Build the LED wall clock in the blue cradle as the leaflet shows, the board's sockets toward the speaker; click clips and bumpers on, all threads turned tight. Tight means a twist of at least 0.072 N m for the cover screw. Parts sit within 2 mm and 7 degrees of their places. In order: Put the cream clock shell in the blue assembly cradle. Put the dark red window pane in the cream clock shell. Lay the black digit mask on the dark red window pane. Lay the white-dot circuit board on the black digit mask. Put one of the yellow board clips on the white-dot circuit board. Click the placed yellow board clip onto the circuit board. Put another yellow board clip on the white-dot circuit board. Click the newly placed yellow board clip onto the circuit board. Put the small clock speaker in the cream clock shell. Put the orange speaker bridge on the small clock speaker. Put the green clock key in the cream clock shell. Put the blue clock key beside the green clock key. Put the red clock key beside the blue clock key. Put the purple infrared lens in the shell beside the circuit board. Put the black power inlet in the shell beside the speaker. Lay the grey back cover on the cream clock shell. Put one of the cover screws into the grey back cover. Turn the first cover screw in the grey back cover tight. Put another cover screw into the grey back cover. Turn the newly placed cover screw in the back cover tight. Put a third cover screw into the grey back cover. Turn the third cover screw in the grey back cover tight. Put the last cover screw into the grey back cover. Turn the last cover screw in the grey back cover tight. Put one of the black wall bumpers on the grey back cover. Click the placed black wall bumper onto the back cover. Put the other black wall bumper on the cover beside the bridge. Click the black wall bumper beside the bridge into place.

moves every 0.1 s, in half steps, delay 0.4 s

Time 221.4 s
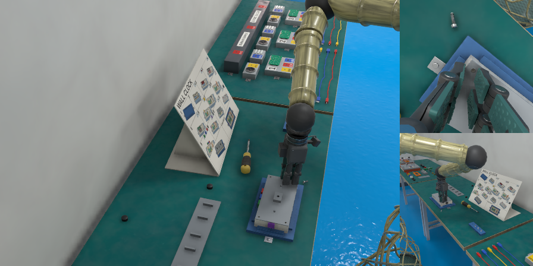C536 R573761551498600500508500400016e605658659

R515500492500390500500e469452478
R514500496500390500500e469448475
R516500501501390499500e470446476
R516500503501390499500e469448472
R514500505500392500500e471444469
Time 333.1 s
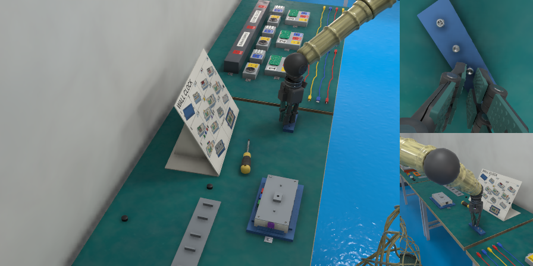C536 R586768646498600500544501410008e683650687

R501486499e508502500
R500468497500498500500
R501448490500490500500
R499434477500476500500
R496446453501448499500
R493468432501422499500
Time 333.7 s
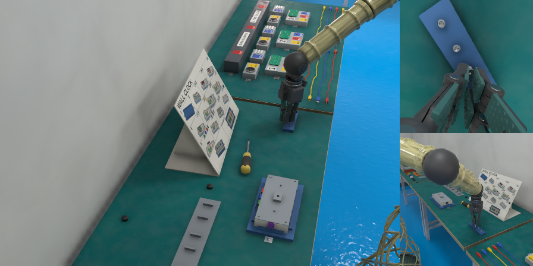C536 R586766646498600500544501410008e684650687

R494488420501406499500e466512499
R495496415500400500500e460518497
R495500412499398499500e450518496
R494500414500396500500e442514493
R492500413500396500500e439512494
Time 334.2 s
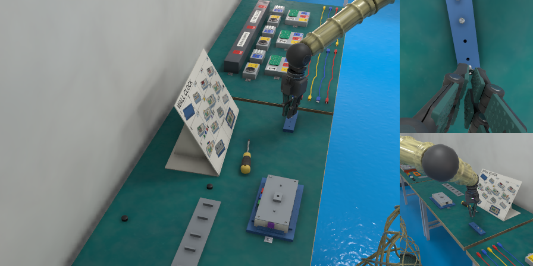C536 R585754635498600500580501440008e684647687

R492500410500396500500e433512491
R493500411501396499500e430518488
R495498412501396499500
R494500414499396499500
R492500413499396499500e415506478
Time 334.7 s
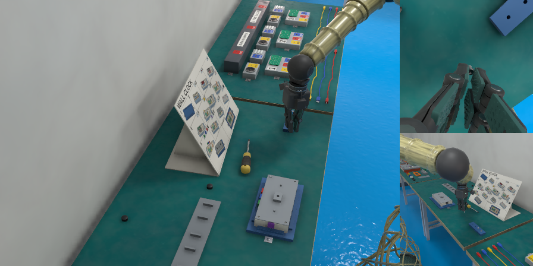C536 R583754611499600498595501532008e670651686

R493500411501396499500e413514474
R495500412501396499500e410512468
R495500412499396499500e409504464
R495500412499396499500e404494460
R494498414500398500500e402494453
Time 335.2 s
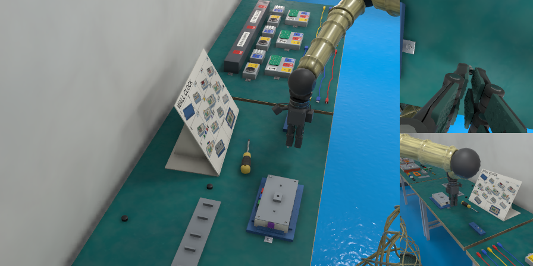C536 R582754590501600499534501594008e648654681

R494498417500402500500e406494449
R495500431500418500500e424494456
R496502451500440500500e444496464
R499508475500466500500
R501512490500488500500
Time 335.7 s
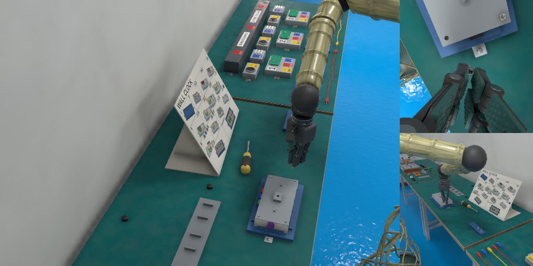C536 R581754566502600501441500580008e622655671

R500510497
hold
R501500499
hold
hold
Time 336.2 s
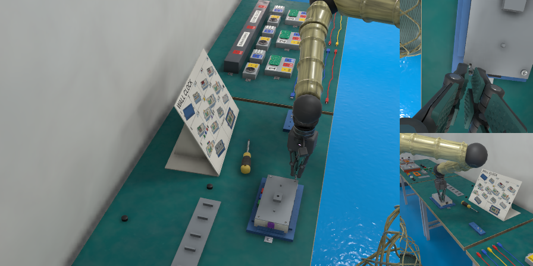C536 R580756555501600502410500544008e609655662

hold
R500502500
R499502501
R499504501
R500508500
R501510499
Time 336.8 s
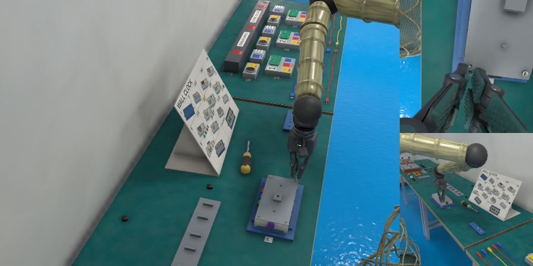C536 R580756555501600502410500544008e609655662

R499508499
R499504499
R500502500
R500502500
Re503504503
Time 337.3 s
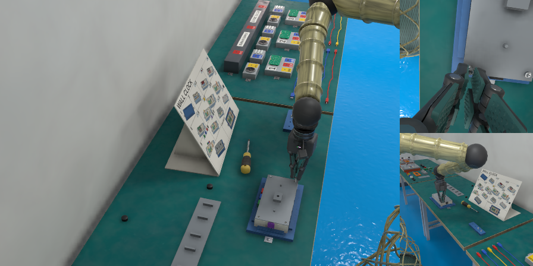C536 R580758555501600502410500544008e609656662

hold
hold
R500502500
R501504499
R501508499
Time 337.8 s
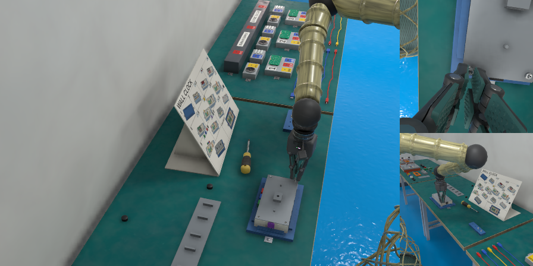C536 R580759555501600502410500544008e609656662

R500510500
R500508500
R501506499499500501500
hold
hold
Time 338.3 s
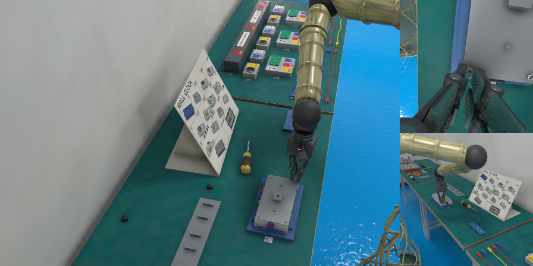C536 R580760555501600502410500544008e609657662

hold
hold
hold
R507502495500540500500e511524502
R511502491500580500500e520540505
R511502488499598499500e523548502
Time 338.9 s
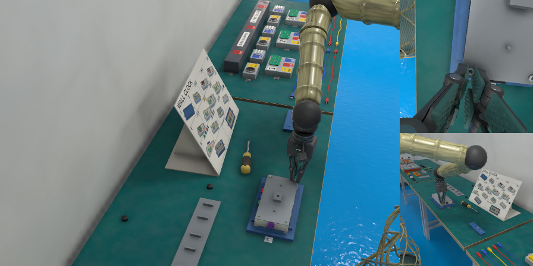C536 R580761555500600502410500544007e609657662

R509502487499602499500e521546500
R506502484500604500500e520548499
R503502484500606500500e520548496
R499504483499608499500e520548496
R496504483499608499500e518546495
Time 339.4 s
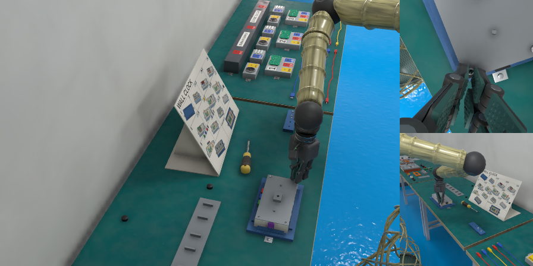C536 R582761553502600501449500586007e612664663

R495504485500608500500e518546495
R492504485499608501500e519546493
R489504488499608501500e521546492
R487504491497606500500e521544492
R484504494497608500500e524544492
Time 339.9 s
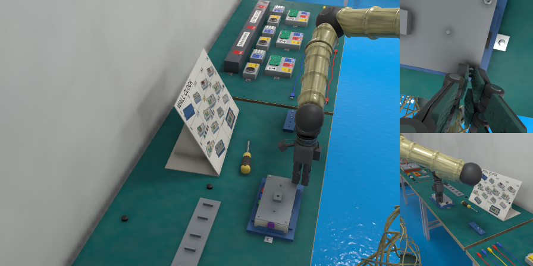C536 R582761549502600499546500589007e617677662

R484504497499612501500e525546490
R483504501499612501500e526544491
R485504505499612501500e528542493
R486504509499612501500e531540493
R488504511499614501500e534542492
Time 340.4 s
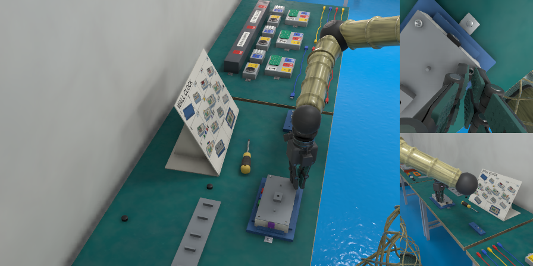C536 R578761547500600498600500507007e622688659

R491504513500614500500e535542491
R494504516500612500500e536540492
R498504517500612500500e539540492
R502504518501612501500e541542491
R507504517501612501500e540542488
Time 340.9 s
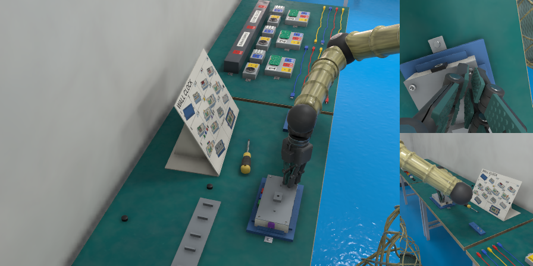C536 R574761549498600499554500416007e629699657

R509504516500614500500e543544485
R512504513500614500500e543546482
R516504512503612500500e543548476
R517504507501612499500e544550472
R520504505501612499500e545552468
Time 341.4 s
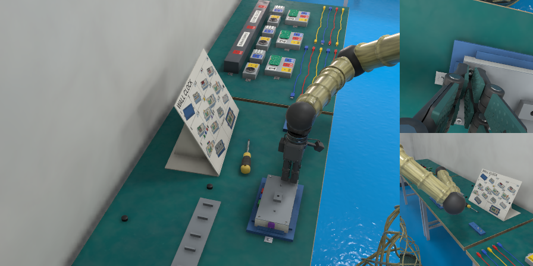C536 R574761553498600500463499407007e640710654

R520504502501608499500e545554462
R518504498501602499500e543554458
R515504498501580499500e532542464
R510504498501540499500
hold
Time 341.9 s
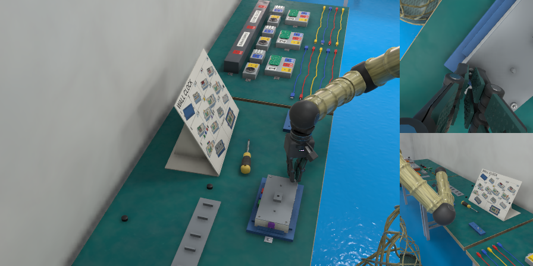C536 R577761555499600501401499488007e652723648

hold
R504504501501498499510
R503504500501498499508
hold
hold
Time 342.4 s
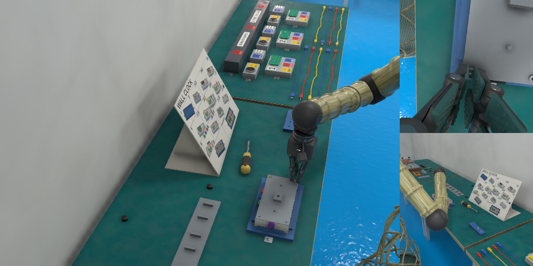C536 R580761555500600502410500544007e658732641

R499502499500494500500
R494500500500464500500e484482515
R486500501500426500500e468464530
R480500501501404499500e457452536
R483498498501394499500e454446537
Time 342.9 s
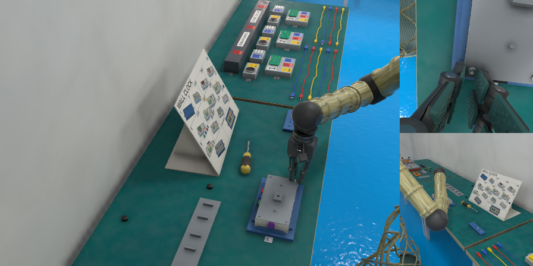C536 R580761555501600502410500544016e658732641

R484500494500390500500e457448534
R485500492499390499500e458452529
R488500489499390499500e459454522
R489500488500390500500e460456518
R492498485500392500500e461458516
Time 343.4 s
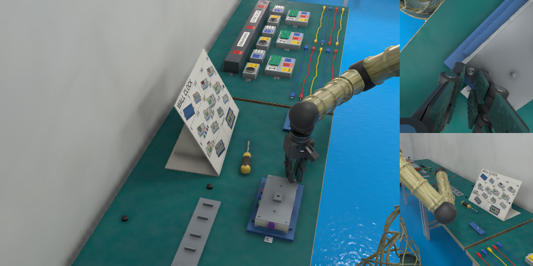C536 R576761555499600502405500468016e650722648

R496498483500392500500e462460512
R499498483500390500500e464460511
R502500483500390500500e465460509
R503500484500390500500e466462508
R508498485500390500500e468460509
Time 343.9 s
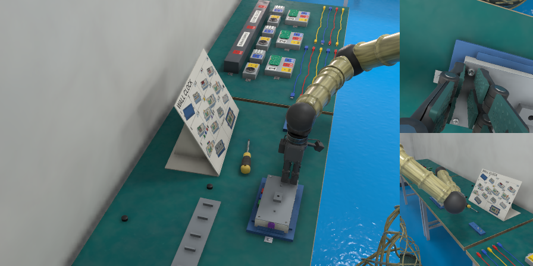C536 R574761552498600500478500402016e639710654

R512498487500390500500e471462509
R512498489501392499500e472462507
R514500494501392499500e474460509
R514500496500390500500e478458510
R517500499499390499500e481458512
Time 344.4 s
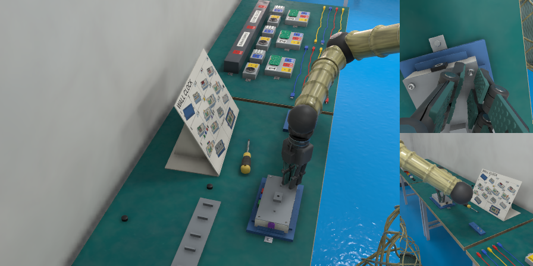C536 R575761548498600499574501432016e629699657

R517498502500390497500e479458511
R515498508501390499500e481458510
R512498508500392500500e482456508
R510500509500394500500e484456509
R508500512500394500500e483458507
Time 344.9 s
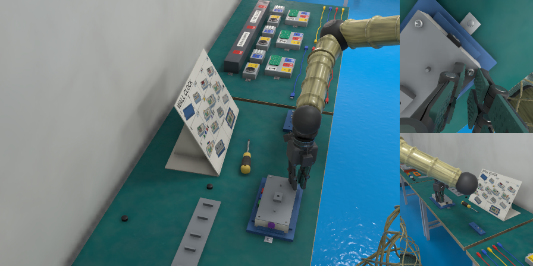C536 R579761547500600498598501518016e622688659

R505500515500396500500e483456507
R501498517500396500500e485456505
R498498514501396499500e482458502
R495498514501396499500e479456500
R492500512500398500500e479458497
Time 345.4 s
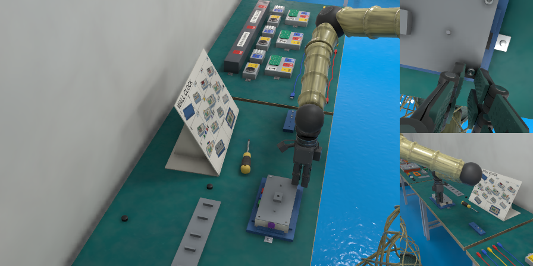C536 R582761550502600499526500596016e617676662

R491502510500404500484e479458497
R493502507500430500500e484470497
R497502503500468500500
hold
hold
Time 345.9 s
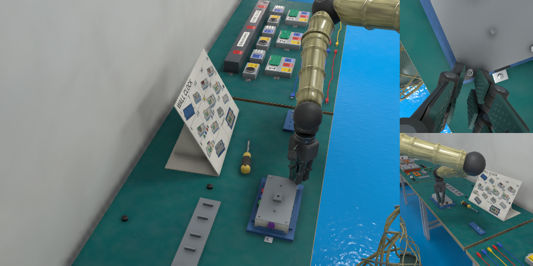C536 R581761554502600501435500576015e612664662

R504502496501526499500
R508502491500564500500e513530501
R508502488500590500500e521544503
R509502487500602500500e523548502
R505502486500606500500e521546500
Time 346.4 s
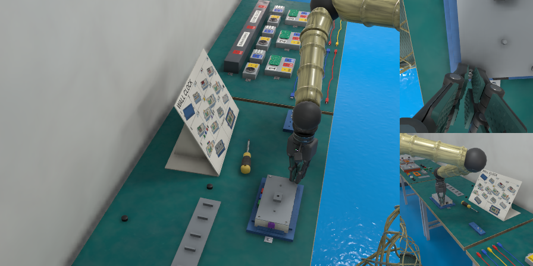C536 R580762555501600501420500559008e610660662

R502502483500606500500e518546498
R499502483500606500500e520546499
R496502483499604499500e520546496
R494502486499606499500e519546493
R491502486499608501500e521544495
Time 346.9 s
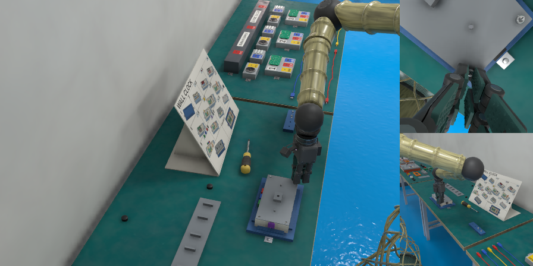C536 R582762551502600500496500600008e615670662

R488502489499608501500e522546490
R485502492499610501500e522546490
R484502494500610500500e521544492
R483502498500610500500e522542490
R483502501499610501500e526542491
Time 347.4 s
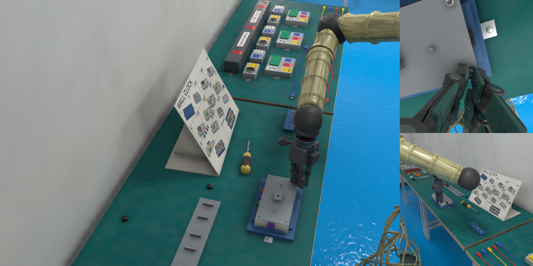C536 R581762548501600499576500565008e620682661

R485502505499610501500e528540493
R488502508499610501500e529540491
R488502511500610500500e532542491
R492502512500610500500e532540491
R495502514500610503500e535538491
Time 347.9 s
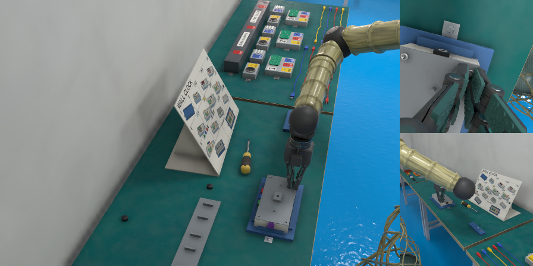C536 R576762547499600498591500458008e625694658

R498502514500608503500e538540491
R499502516500610503500e539540489
R505502515501610501500e539542486
R508502515501610501500e540544485
R511502512500610500500e541544481
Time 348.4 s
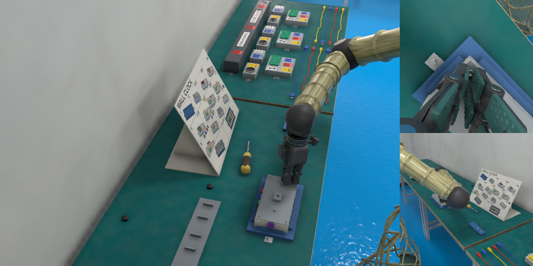C536 R573762551498600499510500400008e634704656

R515502510500610500500e541544478
R516502509500610500500e544546475
R517502505501610499500e544550469
R519502503501606499500e542552462
R517502499503600500500e542552459
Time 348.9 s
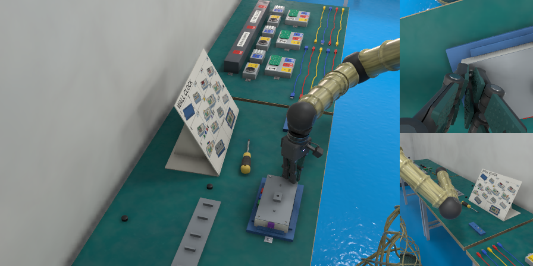C536 R575761554499600501419499442008e645716652

R514502499503580500500e533542465
R508502500501542499500
hold
hold
R503502503501500499510
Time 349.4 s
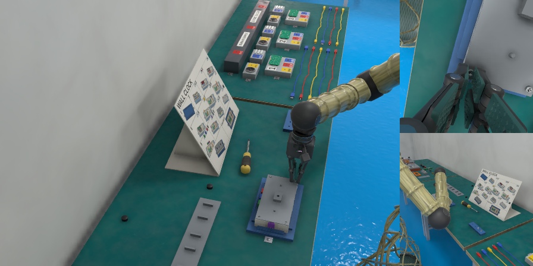C536 R579761555500600502406500535008e656729643

R503502503501500499508
R501504501
hold
R499504499501494499500
R494502500501466501500e484484515
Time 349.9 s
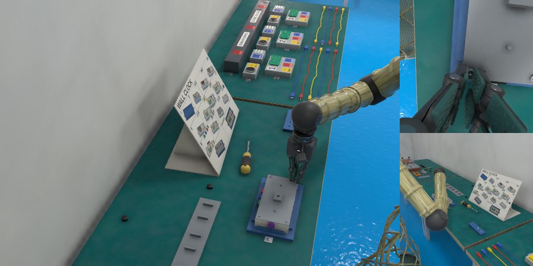C536 R580761555501600501411500546015e658732640

R487500502501430501500e469464532
R483498501501404499500e458452538
R483498498501392499500e454446537
R484498494500388500500e454446534
R486498495500390500500e456448531
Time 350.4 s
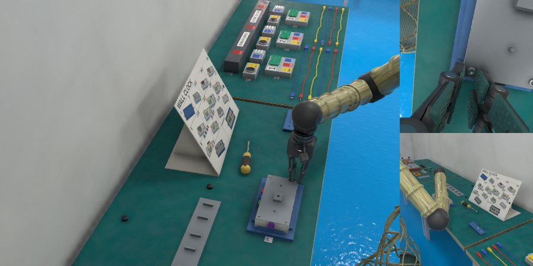C536 R580761555500600502407500537016e657731642

R487500491499390499500e457452524
R488500487500390497500e459456519
R492498485500390500500e460458515
R495498485500390500500e463458515
R499498483500390500500e464460513
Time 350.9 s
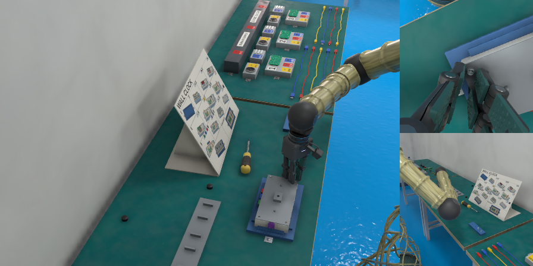C536 R575761554498600502423500436016e646717651

R502500483500390500500e465460509
R505500483500390500500e468462509
R506498484499390499500e468460509
R511498488500390497500e471462509
R514498491500390500500e474462509
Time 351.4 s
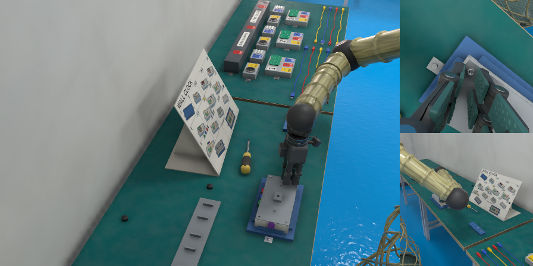C536 R574761550498600500517500401016e635706655

R515500492500392500500e475460510
R515500495500392500500e476460508
R514498499500390500500e478458510
R516500503500390500500e479458508
R516500506501390499500e481458510
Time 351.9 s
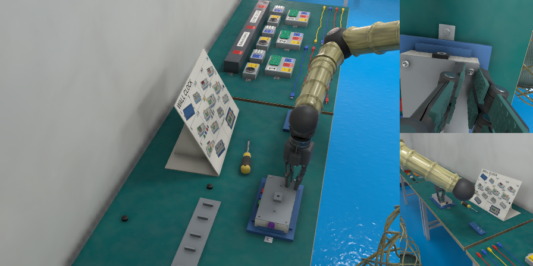C536 R576761547499600498589500455016e626695658

R515498508501390499500e482458508
R510498509500392500500e482456508
R508498512500394500500e482454508
R504500514501396499500e484456509
R499500516501396499500e483458504
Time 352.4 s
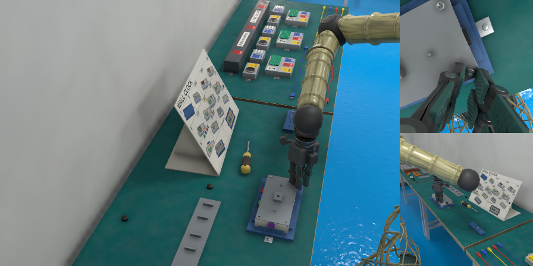C536 R581761548501600499578500563016e620684660

R498498514500396500500e483454504
R496498513500396500500e482454502
R494500513501398499500e479456500
R492502512501402499500e479460497
R493502507500426500484e484470497
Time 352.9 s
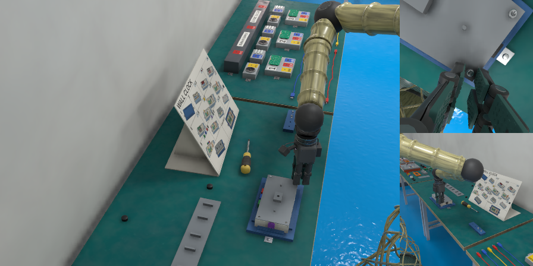C536 R582761551502600500499500600016e615672662

R497502503500466500500
R499500501500492500500
R500500500
R503500497500522500500
R507500493500560500500e513528501
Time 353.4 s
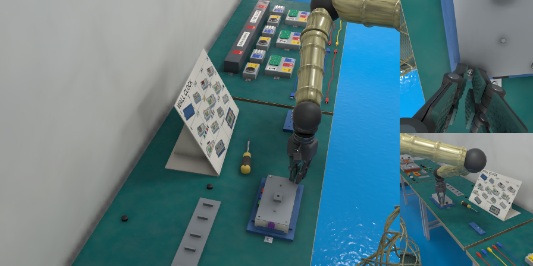C536 R580762555501600501421500561008e611661662

R508500488500588500500e518542500
R508500485500600500500e520548499
R505500486500602500500e520546499
R501500484500604500500e518544498
R498500485500606500500e518544495
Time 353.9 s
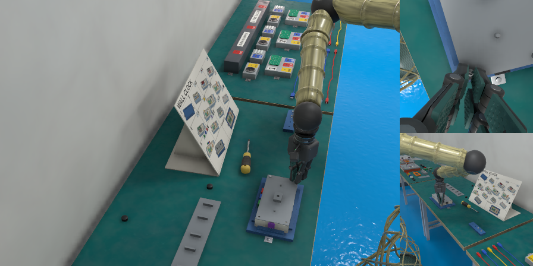C536 R581762554501600501434500575008e612663662

R496500483499604501500e518544495
R495502485499604501500e518542495
R491500486500608500500e518546492
R488500489500610500500e521546492
R485502492499610501500e521544492
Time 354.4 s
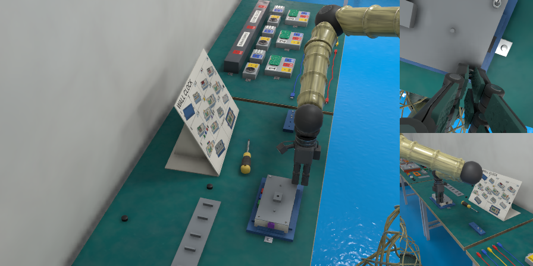C536 R582762550502600500534500594008e617675662

R486500495499610501500e522540493
R484500497499608501500e524542492
R483502501500608500500e525542490
R485500505500610500500e526540491
R488502508499610501500e529540491
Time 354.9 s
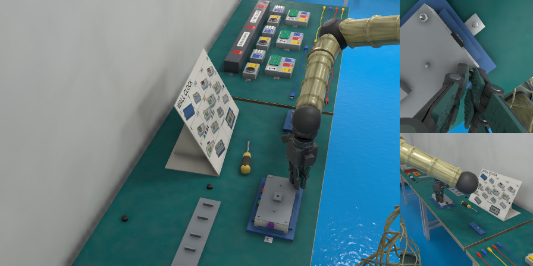C536 R579762547501600498595500530008e622687659

R488500511499610501500e531540493
R491502513499610501500e532538491
R494502513501610501500e531538490
R498502514501610501500e533540490
R499502516499610501500e539540489
